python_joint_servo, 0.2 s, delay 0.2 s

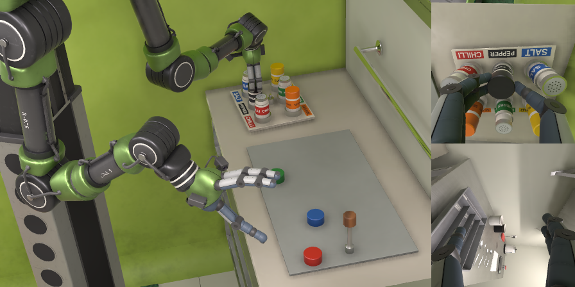R joints 9 -15 142 4 -88 -4, 531 -259 405, 98 -6 -20, 20 -2 98, 126, tips 0 -75 146, 12 74 147, -12 74 147. L joints 67 6 86 -28 -65 -129, 230 680 94, 2 -3 -100, -39 92 -3, 34, tips 0 24 144, 12 -27 146, -12 -28 146. Torso joints 753. Base. Camera 836 -1210 1246, -31 76 -57, 95 31 -10
right.servo_j([0.159, -0.265, 2.470, 0.070, -1.531, -0.066])
right.gripper.move(0.126)
right.move_thumb(0.000, -0.075, 0.146)
right.move_index(0.012, 0.074, 0.147)
right.move_middle(-0.012, 0.074, 0.147)
left.servo_j([1.176, 0.110, 1.502, -0.496, -1.142, -2.243])
left.gripper.move(0.034)
left.move_thumb(0.000, 0.024, 0.144)
left.move_index(0.012, -0.027, 0.146)
left.move_middle(-0.012, -0.028, 0.146)
torso.move(0.753)
base.move(0.000, 0.000, 0.000)

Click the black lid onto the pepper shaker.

right.servo_j([0.139, -0.259, 2.470, 0.054, -1.537, -0.052])
left.servo_j([1.176, 0.123, 1.438, -0.507, -1.105, -2.219])
left.gripper.move(0.020)
left.move_thumb(0.000, -0.018, 0.118)
left.move_index(0.012, 0.010, 0.130)
left.move_middle(-0.012, 0.010, 0.130)
torso.move(0.752)
